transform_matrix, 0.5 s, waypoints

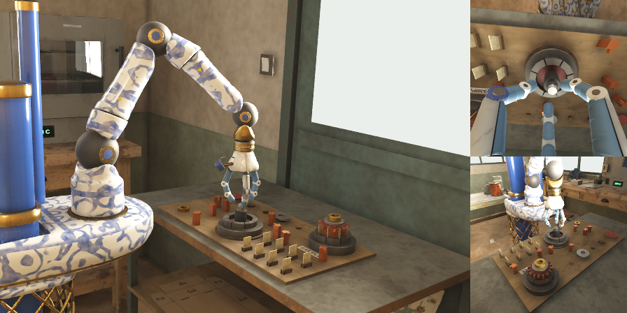R 446 -146 114, 2 0 -100, 45 89 1, 44, tips 0 -30 147, 26 15 147, -26 15 147. Base. Camera -487 -1284 583, 60 76 -23, 79 -61 5
matrix: -0.891 0.454 0.018 0.446 0.454 0.891 0.002 -0.146 -0.015 0.010 -1.000 0.114; gripper: 0.044; thumb: 0.000 -0.030 0.147; index: 0.026 0.015 0.147; middle: -0.026 0.015 0.147
base: 0.000 0.000 0.000

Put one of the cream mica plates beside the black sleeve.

matrix: -0.610 0.792 0.006 0.415 0.792 0.610 -0.004 -0.251 -0.007 0.003 -1.000 0.145; gripper: 0.043; thumb: 0.000 -0.029 0.146
